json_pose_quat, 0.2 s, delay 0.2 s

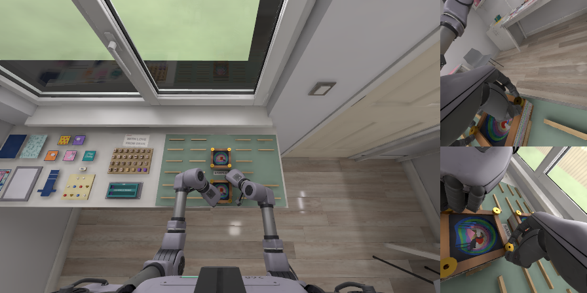R 337 -60 76, 3 3 -100, 73 68 4, 7, tips 16 31 124, 22 62 125, 5 45 64, -12 43 57, -28 40 51. L 236 46 76, -3 -3 -100, 71 70 -4, 7, tips 14 -31 124, 22 -62 125, 5 -45 63, -12 -43 56, -28 -40 51. Base. Head 0 69. Camera 216 0 924, 36 0 -93, 0 -100 0
{"right": {"position": [0.337, -0.060, 0.076], "rotation": [0.007, 0.399, 0.917, 0.020], "gripper": 0.007, "thumb": [0.016, 0.031, 0.124], "index": [0.022, 0.062, 0.125], "middle": [0.005, 0.045, 0.064], "ring": [-0.012, 0.043, 0.057], "little": [-0.028, 0.040, 0.051]}, "left": {"position": [0.236, 0.046, 0.076], "rotation": [0.006, -0.388, -0.921, 0.018], "gripper": 0.007, "thumb": [0.014, -0.031, 0.124], "index": [0.022, -0.062, 0.125], "middle": [0.005, -0.045, 0.063], "ring": [-0.012, -0.043, 0.056], "little": [-0.028, -0.040, 0.051]}, "base": [0.000, 0.000, 0.000], "head": [0.002, 1.198]}

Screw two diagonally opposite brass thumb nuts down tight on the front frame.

{"right": {"position": [0.336, -0.060, 0.081], "rotation": [0.007, 0.398, 0.917, 0.020], "gripper": 0.010, "thumb": [0.016, 0.029, 0.124], "index": [0.022, 0.064, 0.125], "middle": [0.005, 0.044, 0.063], "little": [-0.027, 0.040, 0.051]}, "left": {"position": [0.236, 0.046, 0.082], "rotation": [0.006, -0.387, -0.922, 0.018], "gripper": 0.009, "thumb": [0.014, -0.031, 0.125], "index": [0.022, -0.064, 0.126], "middle": [0.005, -0.044, 0.064], "little": [-0.027, -0.040, 0.051]}, "head": [-0.001, 1.198]}
